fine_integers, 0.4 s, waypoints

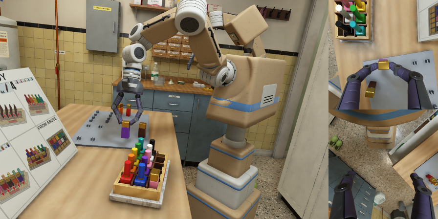R 279 50 1140, 0 0 -100, 0 100 0, 126, tips 0 -74 146, 0 74 147. L 147 625 966, -17 20 -97, 77 64 0, 21, tips 0 20 146, 0 -18 146. Base. Camera -418 1071 1223, 64 -72 -27, -73 -68 10
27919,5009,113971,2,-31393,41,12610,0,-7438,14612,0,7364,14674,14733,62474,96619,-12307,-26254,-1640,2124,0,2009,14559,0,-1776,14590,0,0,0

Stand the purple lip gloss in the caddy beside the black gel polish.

27865,5093,113965,8,-31404,27,12610,0,-7436,14613,0,7360,14675,9338,62364,100047,-5844,-28247,-807,670,0,335,13875,0,431,13664,-3,-1,2
